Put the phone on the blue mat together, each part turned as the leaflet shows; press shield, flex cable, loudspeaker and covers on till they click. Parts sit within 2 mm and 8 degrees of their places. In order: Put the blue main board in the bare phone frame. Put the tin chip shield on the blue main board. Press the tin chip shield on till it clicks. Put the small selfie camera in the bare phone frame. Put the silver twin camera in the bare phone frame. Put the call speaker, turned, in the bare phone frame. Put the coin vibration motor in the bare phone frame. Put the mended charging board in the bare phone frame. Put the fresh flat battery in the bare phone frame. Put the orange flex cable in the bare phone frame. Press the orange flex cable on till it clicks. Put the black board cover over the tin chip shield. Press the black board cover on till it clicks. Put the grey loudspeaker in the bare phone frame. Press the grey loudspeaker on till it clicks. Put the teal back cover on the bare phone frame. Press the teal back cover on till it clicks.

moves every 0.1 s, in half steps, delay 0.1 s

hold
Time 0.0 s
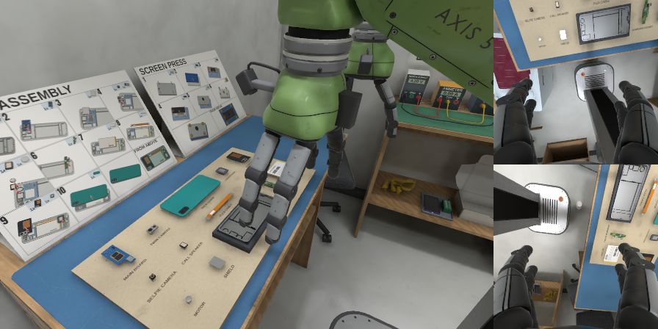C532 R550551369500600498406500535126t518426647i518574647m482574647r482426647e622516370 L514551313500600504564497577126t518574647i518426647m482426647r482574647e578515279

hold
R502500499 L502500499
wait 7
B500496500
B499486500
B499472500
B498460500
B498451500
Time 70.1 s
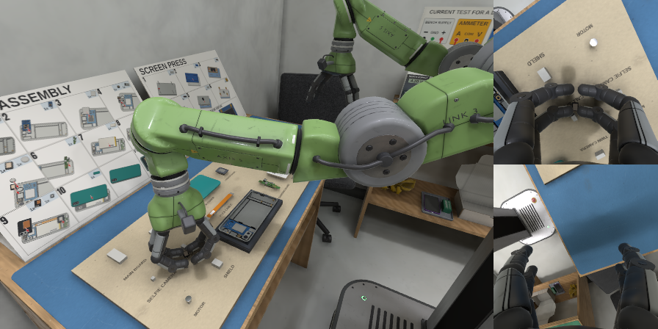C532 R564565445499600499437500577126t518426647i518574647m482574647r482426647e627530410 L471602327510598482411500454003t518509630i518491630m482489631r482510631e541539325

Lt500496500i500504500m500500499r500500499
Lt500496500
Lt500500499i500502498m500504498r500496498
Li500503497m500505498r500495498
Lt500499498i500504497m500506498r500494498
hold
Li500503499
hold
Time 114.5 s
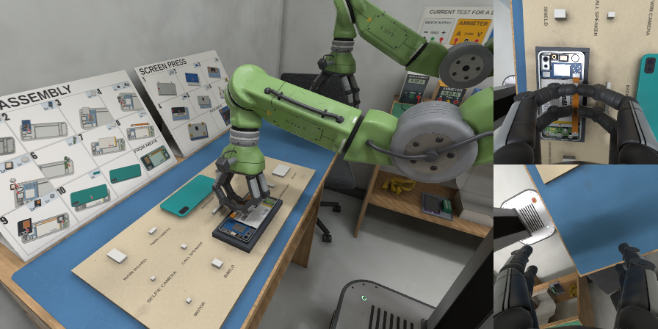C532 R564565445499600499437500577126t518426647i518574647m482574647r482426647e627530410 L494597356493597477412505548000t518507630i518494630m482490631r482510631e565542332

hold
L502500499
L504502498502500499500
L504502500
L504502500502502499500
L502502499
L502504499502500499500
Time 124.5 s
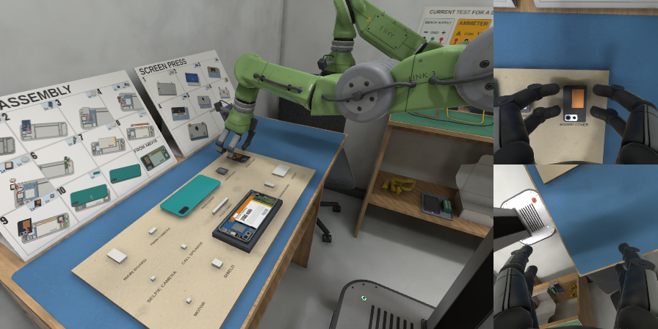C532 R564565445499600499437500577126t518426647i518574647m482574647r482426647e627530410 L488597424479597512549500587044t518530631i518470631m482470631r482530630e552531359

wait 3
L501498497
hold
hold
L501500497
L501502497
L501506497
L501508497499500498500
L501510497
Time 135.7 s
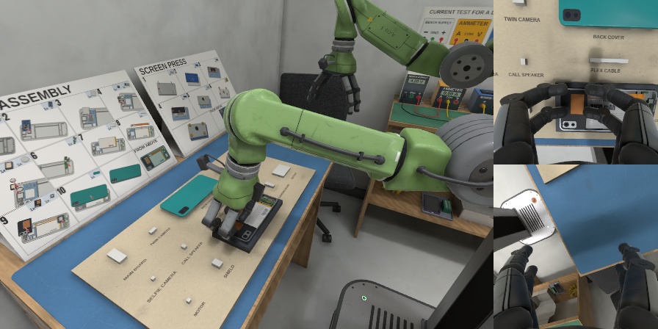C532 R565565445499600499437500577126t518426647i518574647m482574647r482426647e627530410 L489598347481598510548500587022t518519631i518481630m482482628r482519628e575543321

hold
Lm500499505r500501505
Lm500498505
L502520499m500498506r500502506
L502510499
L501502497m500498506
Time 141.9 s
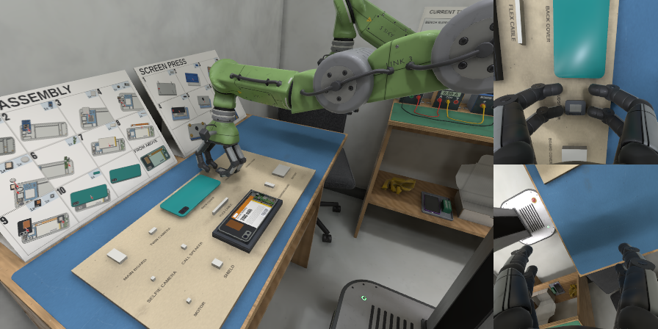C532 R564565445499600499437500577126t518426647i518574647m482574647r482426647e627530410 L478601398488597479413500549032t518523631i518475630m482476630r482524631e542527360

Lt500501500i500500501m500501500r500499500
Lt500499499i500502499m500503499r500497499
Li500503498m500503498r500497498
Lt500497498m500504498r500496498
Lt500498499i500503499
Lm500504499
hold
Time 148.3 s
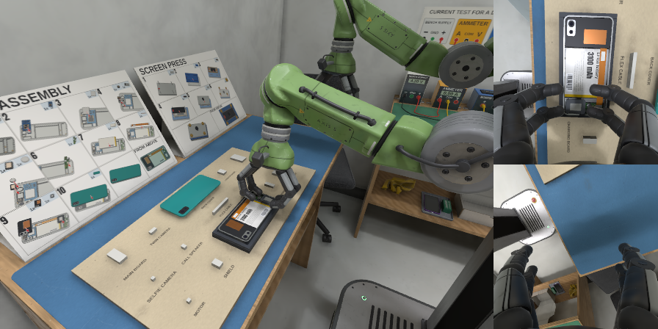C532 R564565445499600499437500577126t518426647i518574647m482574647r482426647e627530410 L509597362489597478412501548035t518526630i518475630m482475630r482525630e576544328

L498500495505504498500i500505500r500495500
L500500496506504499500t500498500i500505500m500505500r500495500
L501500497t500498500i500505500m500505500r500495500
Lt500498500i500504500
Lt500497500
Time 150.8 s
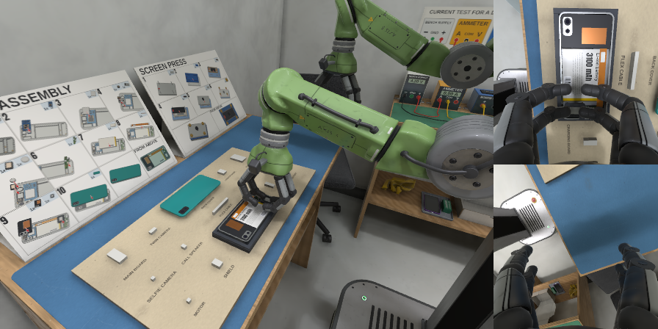C532 R565565445499600499437500577126t518426647i518574647m482574647r482426647e627530410 L508598362489598484414499551012t518514631i518487630m482486629r482513629e576546327

L502494499m500499504r500504504
L502492499
L502494499
Lm500499499r500501499
Lm500500497r500498497
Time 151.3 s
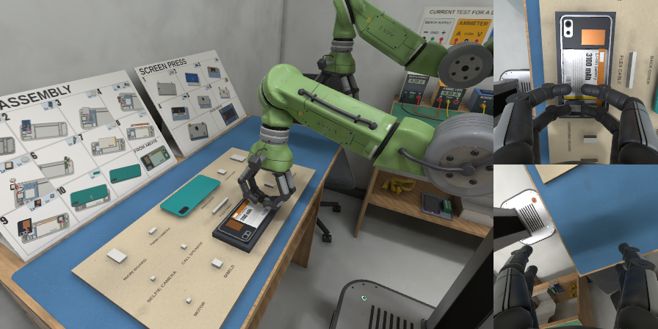C532 R564566445499600498437501577126t518426647i518574647m482574647r482426647e627530410 L508597362489598482414500551012t518514631i518487630m482486634r482516634e576545327

Lm500500497
Lr500498498
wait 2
L502492499
L502488499
L497484499
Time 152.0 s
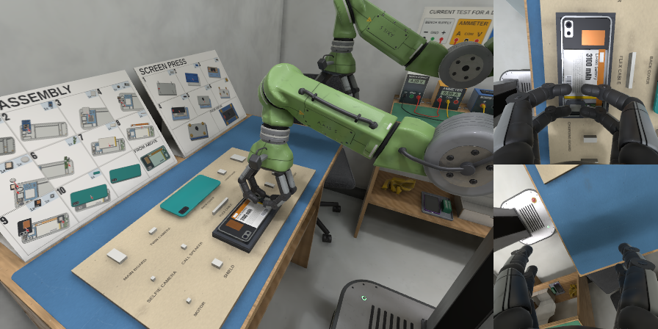C532 R564565445499600499437501577126t518426647i518574647m482574647r482426647e627530410 L508596362489598482414500551012t518514631i518487630m482486631r482514631e576545327

L487484501502500499500t500503500i500497501m500497500r500502500
L463490510505500496500t500508500i500491501m500492500r500508500
L436498518506500495500t500513500i500486500m500487500r500513500
L410500525511498495500t500516501i500483501m500483501r500517501
L393500531515498493500t500515506i500482509m500482509r500518509
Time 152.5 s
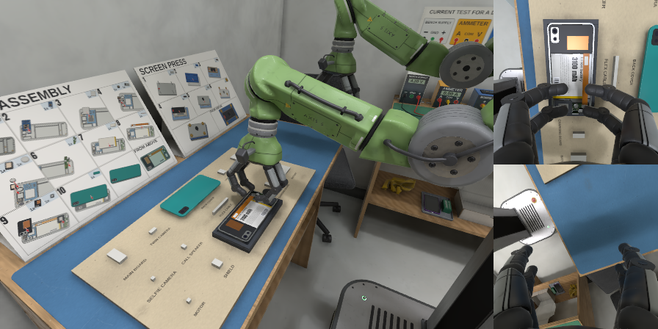C532 R565565445499600499437500577126t518426647i518574647m482574647r482426647e627530410 L500594364492598485414501551027t518522631i518479631m482479631r482521631e569542331

L385500532515498493500t500515514i500485514m500485514r500515514
L387500531515498495500t500517514i500483513m500483513r500517513
L400498527514498496500t500512508i500489507m500489507
L419498521512500497500
L449496514509500500500
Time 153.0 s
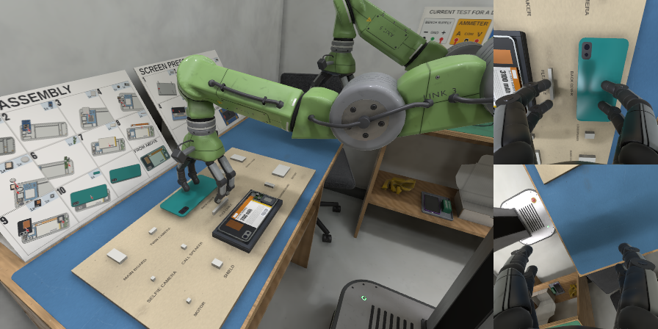C532 R564565445499600499437500577126t518426647i518574647m482574647r482426647e627530410 L471595373500600496413502549079t518547647i518453646m482453646r482547646e541532341

L477496508505500502500
L495498502
hold
hold
hold
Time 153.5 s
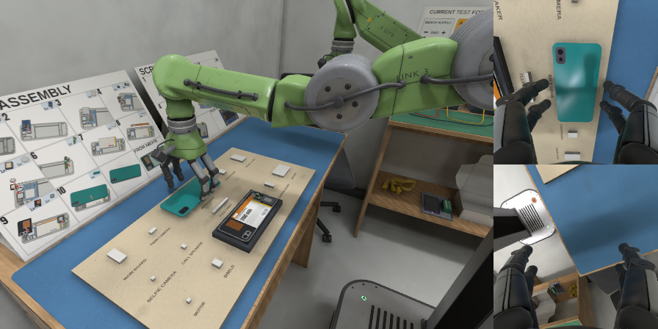C532 R564565445499600499437500577126t518426647i518574647m482574647r482426647e627530409 L464594375500600500413500549082t518549646i518451647m482451647r482549647e534528343

hold
hold
hold
L502502499
L502504499
L503508501
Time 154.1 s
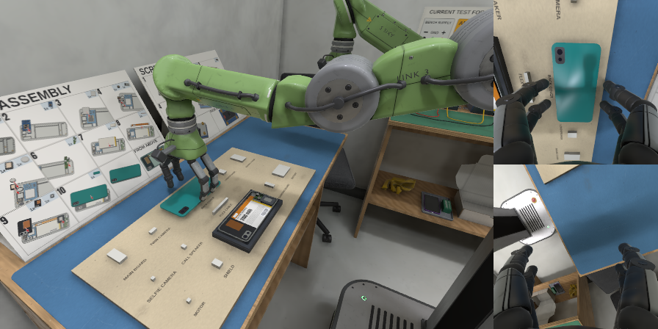C532 R564565445499600499437500577126t518426647i518574647m482574647r482426647e627530410 L464595375500600500413500549082t518549646i518451647m482451647r482549647e534528343

L503512501
L502514499
L502512499
L502510499
L504508498
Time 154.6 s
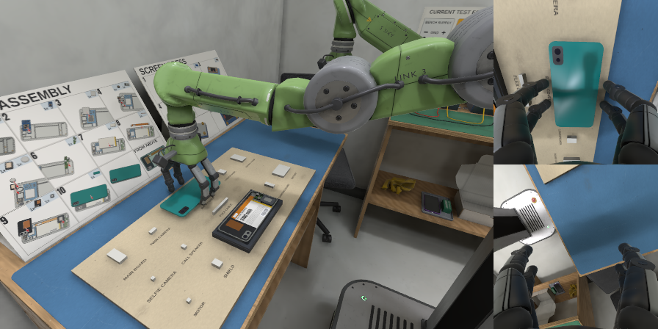C532 R564565445499600499437500577126t518426647i518574647m482574647r482426647e627530410 L464598375500600500413500549082t518549646i518451647m482451647r482549647e534528343

hold
hold
Lt500496500i500503500m500503500r500498500
Lt500494499i500505500m500505500r500495500
hold
Li500504499m500504499r500496499
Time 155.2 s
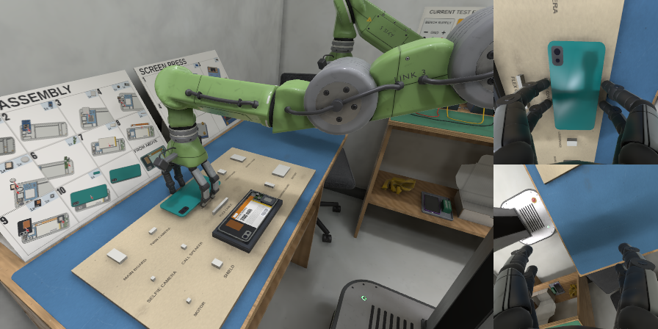C532 R564565445499600499437500577126t518426647i518574647m482574647r482426647e627530410 L464599375500600500413500549077t518546646i518453647m482453647r482547647e534529343

Lt500497501i500507500m500507500r500493500
Lt500491500i500515499m500515499r500486499
Lt500486499i500520498m500520498r500480498
Lt500487499i500518498m500518498r500482498
Lt500488499i500517498m500517498
Lt500489499i500516498m500516498r500483498
L502494499r500484498
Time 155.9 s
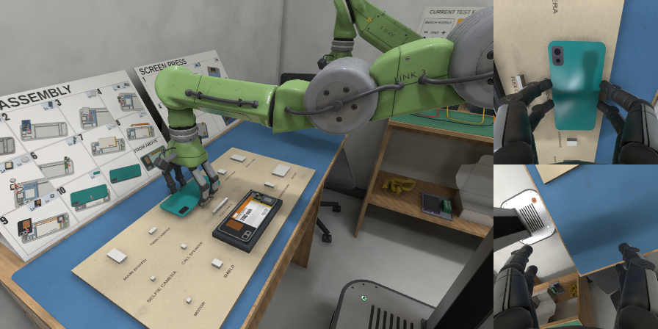C532 R564565445499600499437500577126t518426647i518574647m482574647r482426647e627530410 L464599375500600500413500549070t518543646i518457646m482457646r482543647e534529343

L502488499
L502476499i500515498m500515498
L505468498
L518472492
L536482482
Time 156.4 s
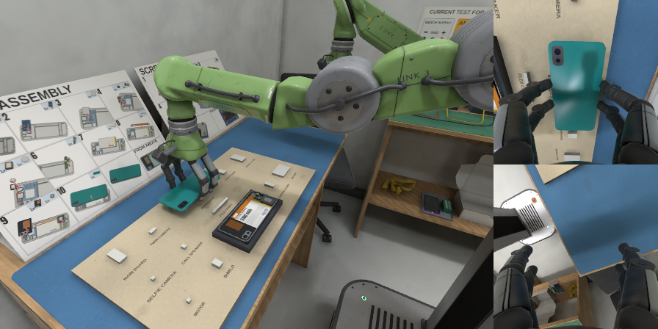C532 R564565445499600499437501577126t518426647i518574647m482574647r482426647e627530410 L464594375500600500413500549070t518543646i518457646m482457646r482543646e535528343

L559492469
L577496457
L592500450
L597500448
L593500449497500499500
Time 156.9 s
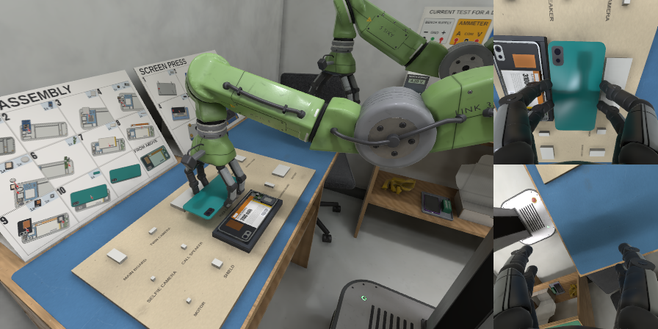C532 R564565445499600498437501577126t518426647i518574647m482574647r482426647e627530410 L483593365499600500413499549070t518543646i518457646m482457646r482543646e551538334

L584502453t500490499i500514499m500514499r500485499
L563508465
L542514477
L521514488i500515499m500515499
L509510496
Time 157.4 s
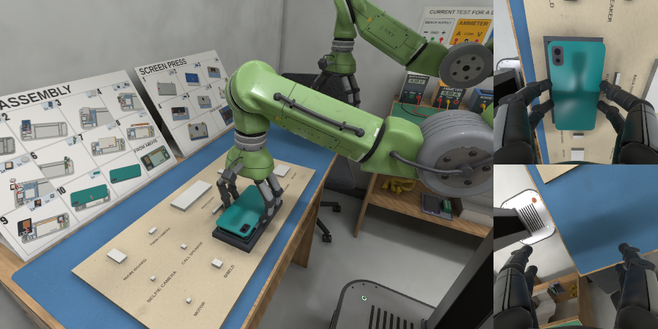C532 R564565445499600499437501577126t518426647i518574647m482574647r482426647e627530410 L500594356499600500413499549070t518543646i518457647m482457646r482543647e570543326

L504504498
hold
Lt500489499i500516498m500516498r500484498
hold
hold
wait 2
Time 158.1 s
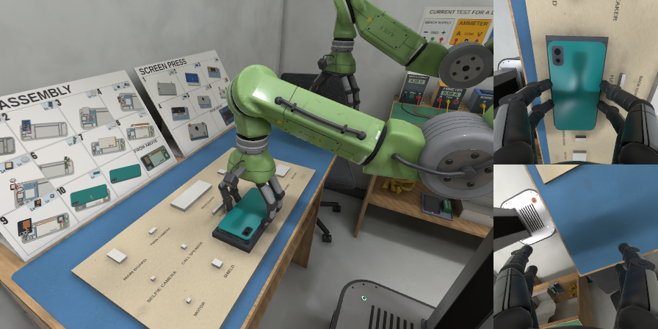C532 R564565445499600499437500577126t518426647i518574647m482574647r482426647e627530410 L500595355499600499413500549070t518543646i518457647m482457646r482543647e571544325

hold
hold
hold
L503500501
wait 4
L501500497
hold
L499502498
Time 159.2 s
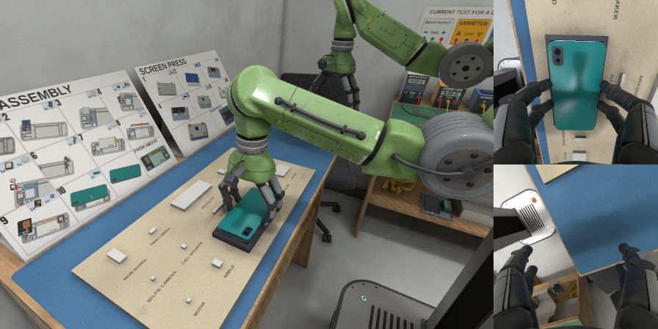C532 R564565445499600499437500577126t518426647i518574647m482574647r482426647e627530410 L500596355499600499413500549070t518543646i518457647m482457646r482543647e571544325

Le501492497
L502500499
hold
hold
L502500499
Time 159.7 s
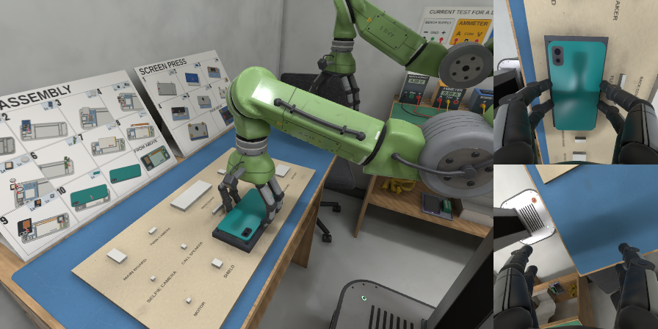C532 R564565445499600499437500577126t518426647i518574647m482574647r482426647e627530410 L500596355499600499413500549070t518543646i518457647m482457646r482543647e571544325

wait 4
L501498497
L501496497498500501500
hold
L502500499
hold
hold
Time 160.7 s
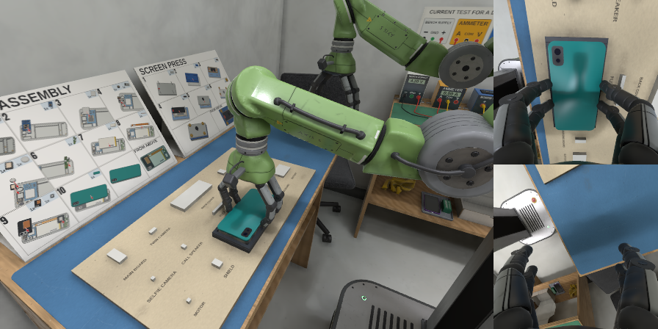C532 R564565445499600499437500577126t518426647i518574647m482574647r482426647e627530410 L500596355499600498413500549070t518543646i518457647m482457646r482543647e571543325

hold
Lt500495500i500508500m500508500r500492500
Lt500499500i500500501m500500501r500499500
Lt500501500i500499500m500499500r500501500
Lt500502500i500499500m500499500r500502500
Lt500502500i500499499m500499499r500502500
Lt500503500i500498500m500498500r500503500
Li500498500m500498500
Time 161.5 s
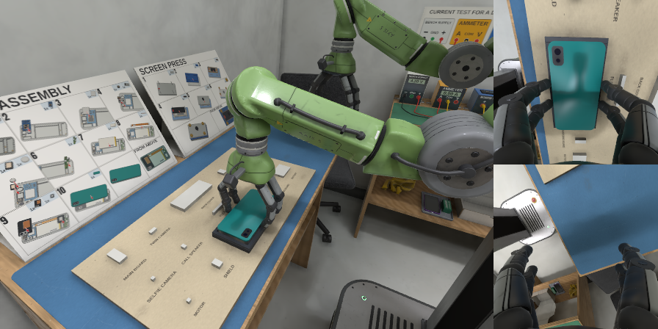C532 R564565445499600499437500577126t518426647i518574647m482574647r482426647e627530410 L500596355499600498413500549075t518545646i518455647m482455647r482545647e571544325

Li500498500m500498500
Lt500501500i500498500m500498500
Lr500501500
hold
Lm500499500
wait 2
L502496499
L502494499
L502494499
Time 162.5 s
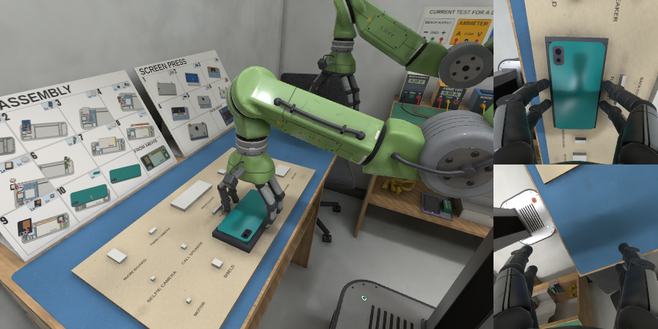C532 R564565445499600499437500577126t518426647i518574647m482574647r482426647e627530410 L500596355499600498413500549080t518548646i518452647m482452647r482548647e571543325

Lt500497500i500502500m500503500r500497500
Lt500492494i500508494m500508494r500492494
L502498499502500499500t500488489i500511489m500512489r500488489
Lt500490488i500511487m500510489r500490489
L500500500502500499500t500496494i500504493m500504493r500496493
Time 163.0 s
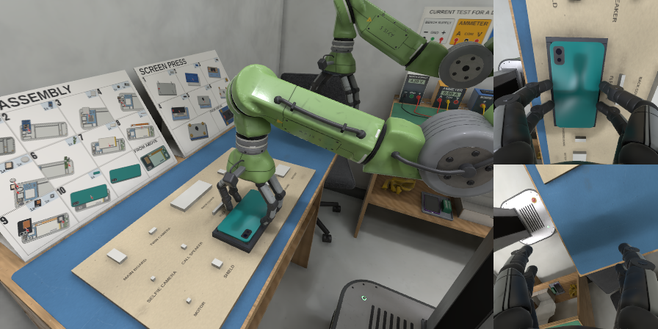C532 R564565445499600499437500577126t518426647i518574647m482574647r482426647e627530410 L500595355500600499413500549063t518539641i518460641m482461641r482539641e571543325

Lt500499498i500504493m500504493r500496493
Li500503496
Lr500498497
Lt500498497
Lt500497496
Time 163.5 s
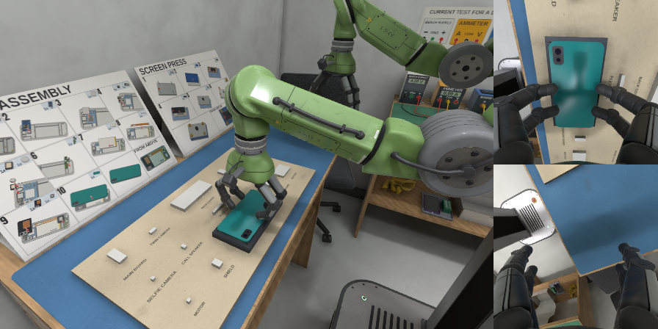C532 R564565445499600499437500577126t518426647i518574647m482574647r482426647e627530410 L500595355500600500413500549051t518535634i518468631m482468631r482532631e570543325

Lt500497500i500504499m500504499r500496499
Lt500494501i500511496m500511496r500488496
L502504499t500499499i500499500m500500501r500501500
L502510499
L502512499m500494502
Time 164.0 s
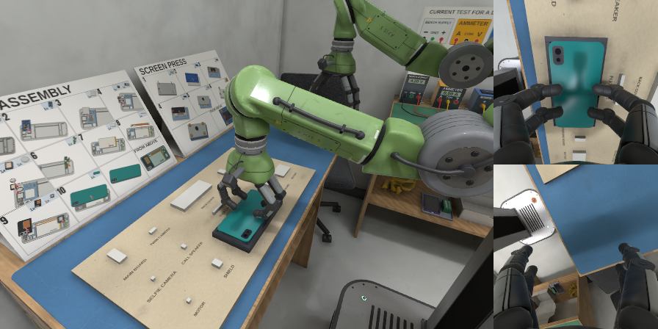C532 R564565445499600499437500577126t518426647i518574647m482574647r482426647e627530410 L500596355500600500413500549039t518529632i518475628m482475628r482525629e570543325

L503512501r500503501
L503510501
L502508499
L502512499
L502518499
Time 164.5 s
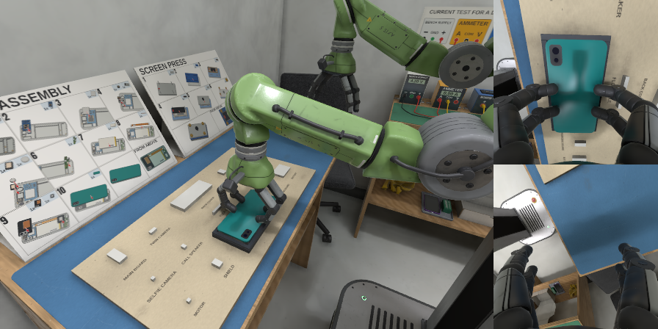C532 R564565445499600499437500577126t518426647i518574647m482574647r482426647e627530410 L500598355500600500413500549047t518531631i518468630m482469630r482531630e570544325

L503524497m500500501
L503530497i500501502
L503530497t500501501r500501502
Lm500501503
L503528497
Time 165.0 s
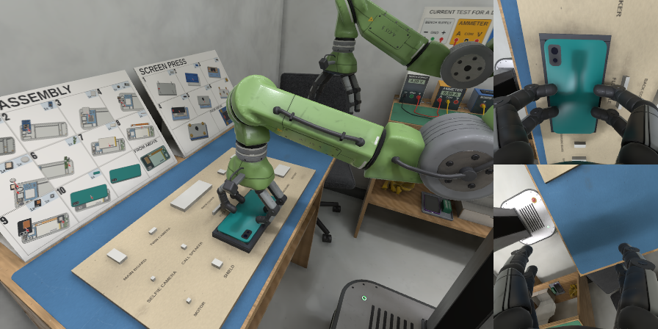C532 R565565445499600499437500577126t518426647i518574647m482574647r482426647e627530410 L500599355499600500413499549048t518531630i518468629m482468629r482531629e570545326

Li500502504m500501504r500502503
L503518497t500501502
L503508497
L501502497t500501501r500502503
L501496497
L502494499m500500502
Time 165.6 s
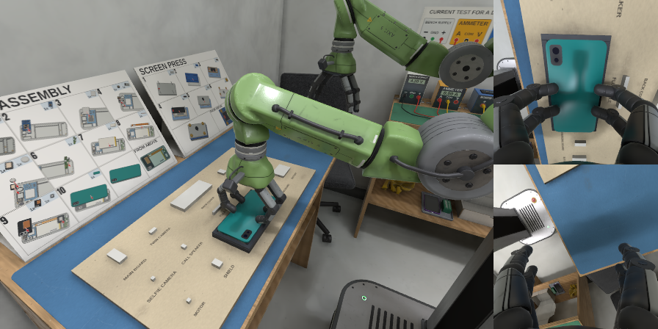C532 R564566445499600499437500577126t518426647i518574647m482574647r482426647e627530410 L500598355500600500413500549048t518532631i518469632m482469632r482532632e570544326

L504494498t500499499m500500501
Li500500498m500500498r500500499
Li500499498r500499498
hold
L500498500
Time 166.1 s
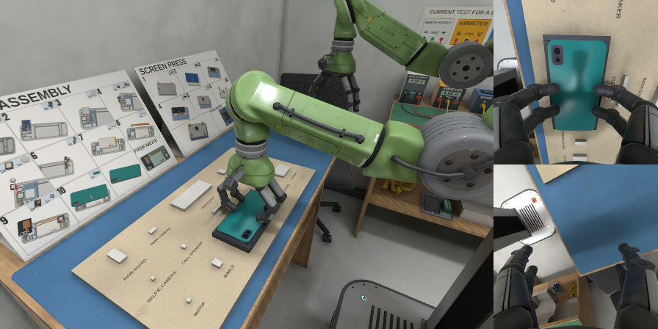C532 R564565445499600499437500577126t518426647i518574647m482574647r482426647e627530410 L500597355500600500413500549046t518531630i518469631m482469631r482532631e571544325

hold
hold
hold
L502496499
L502490499
L502476499
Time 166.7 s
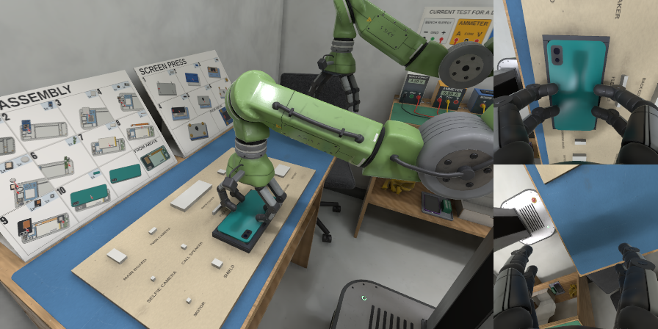C532 R564565445499600499437500577126t518426647i518574647m482574647r482426647e627530410 L500597355500600500413500549047t518531630i518468631m482469631r482532631e570544325

L498462496501500502500
L490454487502500504500
L477450478501500508500t500503503i500497504m500496504r500503504
L456448461501500517500t500506508i500491511m500491511r500509511
L439448446502500523500t500512515i500488515m500487515r500512515
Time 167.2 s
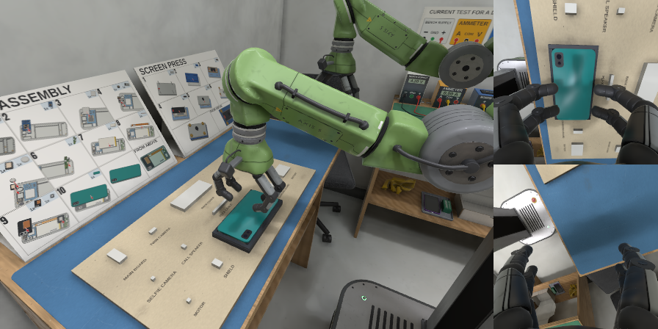C532 R564565445499600499437501577126t518426647i518574647m482574647r482426647e627530410 L497587353496600501413497549048t518532631i518468632m482468632r482533632e570541325

L426448439503500525500i500490511r500510511
L420446435502500530500
L422450434502500530500
L425456435502500530500
L435470444501500526500t500502500
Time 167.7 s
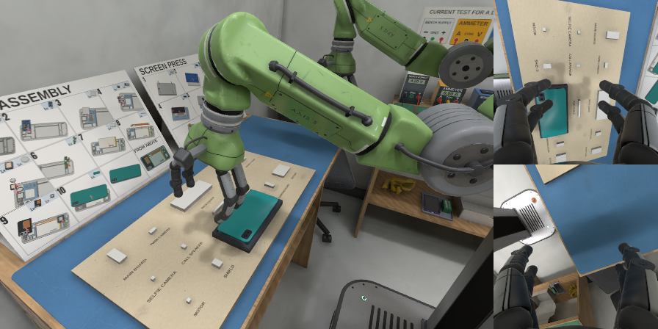C532 R564565445499600499437500577126t518426647i518574647m482574647r482426647e627530410 L477573337473596503416475549074t518544647i518454646m482454646r482546647e565540322

L448482453501500522500
L467492471500500515500
L485498487
L496498495
L502500499501500502500
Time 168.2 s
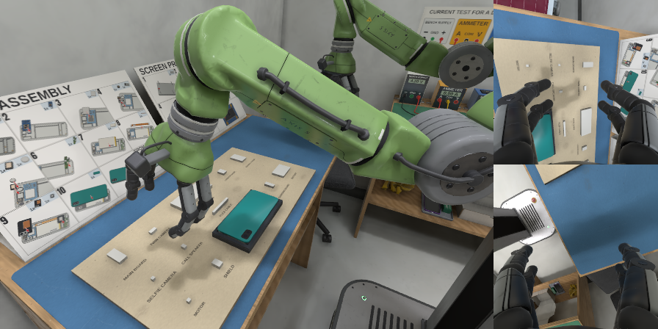C532 R564565445499600499437500577126t518426647i518574647m482574647r482426647e627530410 L464569327459591504421462548075t518545647i518454647m482455647r482546647e561541319

hold
hold
hold
hold
hold
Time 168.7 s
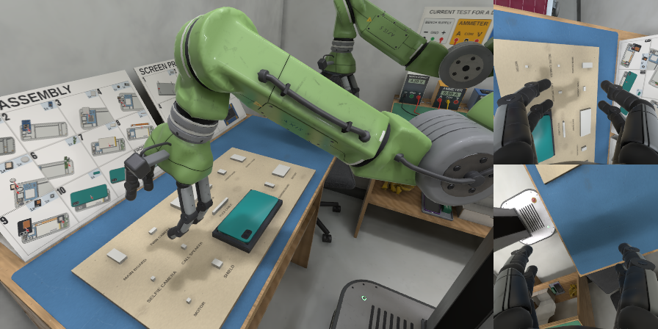C532 R564565445499600499437500577126t518426647i518574647m482574647r482426647e627530410 L464569327458591505422461548075t518545647i518454647m482455647r482546647e562541319

hold
hold
hold
hold
hold
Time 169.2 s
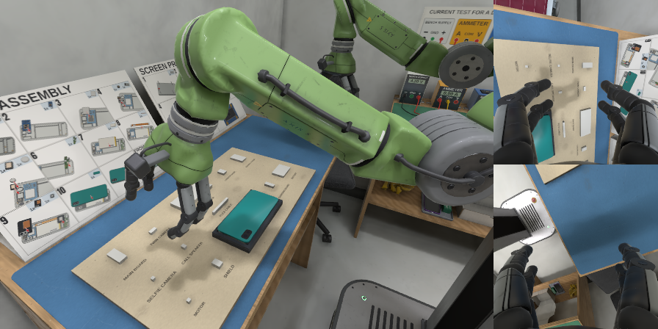C532 R564565445499600499437500577126t518426647i518574647m482574647r482426647e627530410 L464569327458591505422461548075t518545647i518454647m482455647r482546647e562541319

done
